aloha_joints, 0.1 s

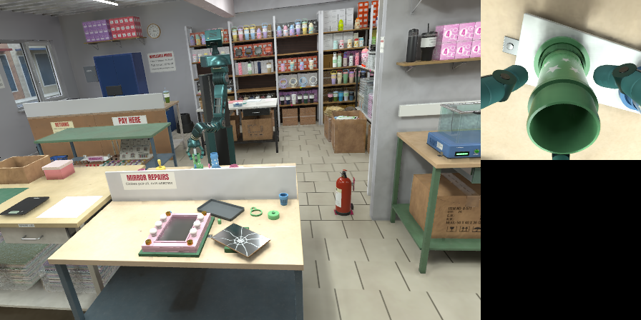R joints 49 15 90 -41 -100 -102, 282 -336 103, 0 0 -100, 71 70 0, 67, tips 0 -42 152, 36 21 152, -36 21 152. Torso joints 839. Base. Camera 2325 -854 827, -86 37 -35, 42 90 -9
[0.848, 0.258, 1.568, -0.709, -1.737, -1.781, 0.45, 0.000, -0.042, 0.152, 0.036, 0.021, 0.152, -0.036, 0.021, 0.152, 0.839, 0.000, 0.000, 0.000]

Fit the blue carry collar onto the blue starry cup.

[0.848, 0.268, 1.637, -0.720, -1.797, -1.834, 0.48, 0.000, -0.045, 0.152, 0.039, 0.023, 0.152, -0.039, 0.023, 0.152, 0.839, 0.000, 0.000, 0.000]
